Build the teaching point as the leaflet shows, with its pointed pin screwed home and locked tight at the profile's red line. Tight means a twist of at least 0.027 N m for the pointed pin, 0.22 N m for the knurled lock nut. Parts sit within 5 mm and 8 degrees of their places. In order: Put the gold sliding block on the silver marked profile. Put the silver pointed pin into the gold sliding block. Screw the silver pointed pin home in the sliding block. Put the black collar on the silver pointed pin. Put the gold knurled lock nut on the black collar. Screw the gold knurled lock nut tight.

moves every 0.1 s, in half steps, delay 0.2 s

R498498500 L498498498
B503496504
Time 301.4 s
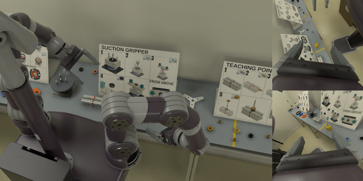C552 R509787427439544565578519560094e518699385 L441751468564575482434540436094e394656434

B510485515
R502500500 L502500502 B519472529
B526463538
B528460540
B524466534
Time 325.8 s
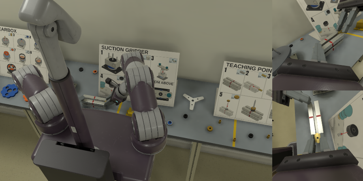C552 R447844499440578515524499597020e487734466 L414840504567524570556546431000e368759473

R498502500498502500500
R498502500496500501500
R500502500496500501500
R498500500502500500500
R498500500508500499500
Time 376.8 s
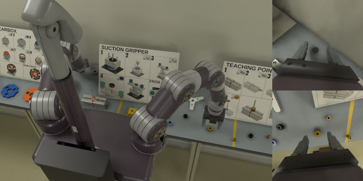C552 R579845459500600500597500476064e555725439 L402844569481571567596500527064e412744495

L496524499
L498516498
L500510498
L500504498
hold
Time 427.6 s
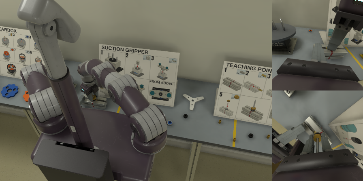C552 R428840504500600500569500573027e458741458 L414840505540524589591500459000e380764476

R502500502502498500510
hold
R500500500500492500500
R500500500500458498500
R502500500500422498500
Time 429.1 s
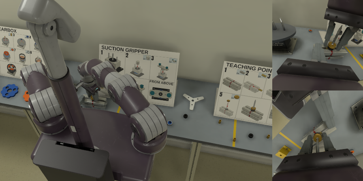C552 R428841504500600500420499560037e458741458 L414840505540524589591501459000e380763476

R500500500500398498500
R500500500500404498500
R500500500500440500500
R502498500500478500500
hold
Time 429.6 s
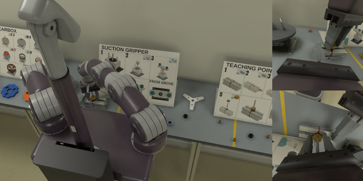C552 R428841504500600501403500474037e458741458 L414840505540524589591500459000e380764476

R502500500500500500480
hold
hold
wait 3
R500500502498544500500
R500500502498586500500
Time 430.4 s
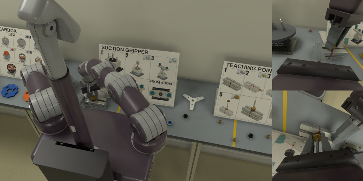C552 R428840504500600501404500472027e458740458 L414840505540524589591501459000e380764476

R500500502500604502500
R502500502502604502500
R502500502502604502500
R502500502500606500500
R502500502500608500500
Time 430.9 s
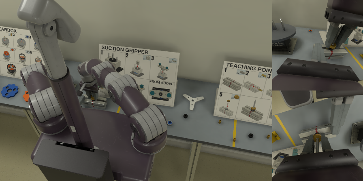C552 R428840504500600500408500539027e458741459 L414840505540524589591501459000e380764476

R502500502500606500500
R500500500500606500500
R500500500502600500500
R500500500502564500500
R500500502500526502500
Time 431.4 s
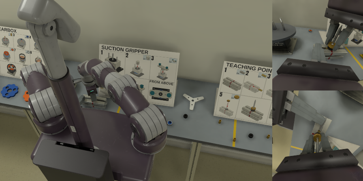C552 R428840504500600500478500598027e458741459 L414840505540524589591501459000e380764476

hold
hold
R502500502500502500518
hold
hold
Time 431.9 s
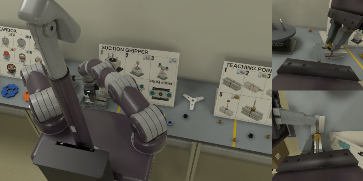C552 R428840504500600500506500600027e458741459 L414840505540524589591501459000e380764476

R500500500
R500498500 L504512497
R500482500 L501506496
R502460500 L501496494
R502436500 L498482488
R502418498 L495466483
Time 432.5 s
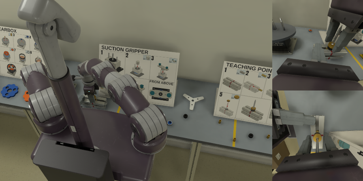C552 R428839504500600500507500600045e458739459 L414840505540524588591500459000e380763476

R501406494 L491464467
R500406488e506428485 L485468456e472488486
R495420468e504464489 L480472450e432486454
R490438451 L478472451
R491460445 L481474454
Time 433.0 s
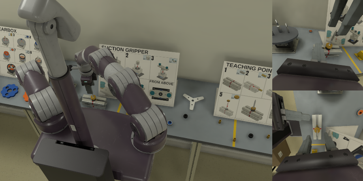C552 R428819504499600501507499600045e459720457 L412834499539527588591500460000e373758473

R493476455 L486478464
R498490474 L495488479
hold
R502500498
R502500498e491488509 Le500500502
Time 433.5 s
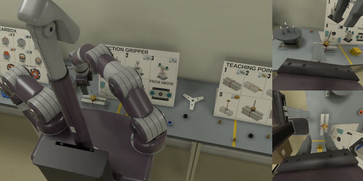C552 R425809494500600501507499600045e459710449 L407828489539526588591500459000e358755460

hold
hold
hold
hold
L502498498
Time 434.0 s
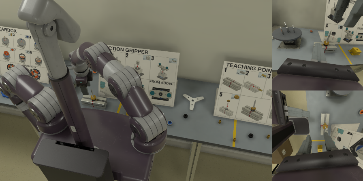C552 R425809494500600500507500600045e458708451 L407828489540526588591500459000e358755460

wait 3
R501498496
hold
R501498496
hold
hold
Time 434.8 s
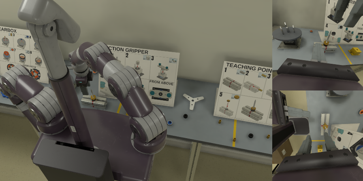C552 R425809493500600500507500600045e458708451 L407828489540526588591500459000e358755460

L501500496500500500540
L501500496500500500540
L502498498500500500532
hold
hold
hold
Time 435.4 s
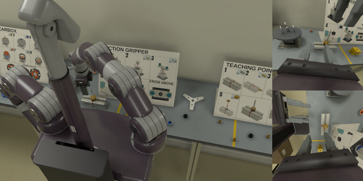C552 R425809493500600500507500600045e458708450 L407829489540527588591500459045e357755460

hold
hold
hold
hold
hold
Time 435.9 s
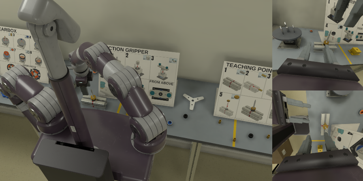C552 R425809493500600500507500600045e458708451 L407828489540527588591500459045e357755460

hold
hold
hold
hold
hold
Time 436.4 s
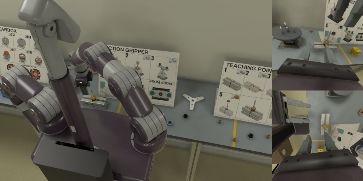C552 R425809493500600500507500600045e458708451 L407828489540527588591500459045e357755460

done
